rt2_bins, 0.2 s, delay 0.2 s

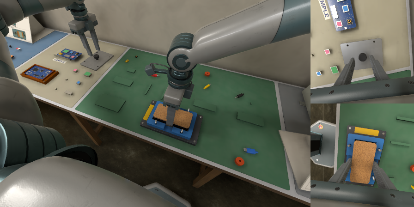R 419 127 57, 0 0 -100, 99 13 0, 67. L 583 678 64, 0 0 -100, 100 2 0, 48. Base. Camera 121 40 513, 54 30 -79, 48 -88 0

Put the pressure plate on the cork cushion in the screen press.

0 128 128 128 128 128 128 126 128 128 128 128 128 128 159 128 128 128
